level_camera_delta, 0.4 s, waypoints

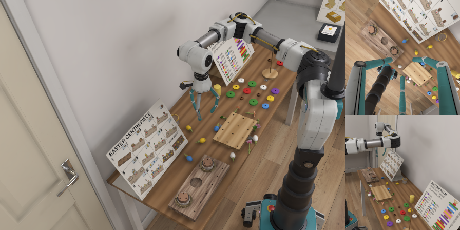R 31 1051 1055, -1 100 -2, 33 3 94, 68, tips 0 -40 199, 35 20 199, -35 20 199. Base. Camera 1388, -7 70 71, 100 10 0

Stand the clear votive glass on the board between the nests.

R454492592498555500501t500500500i500500500m500500500 B500500500
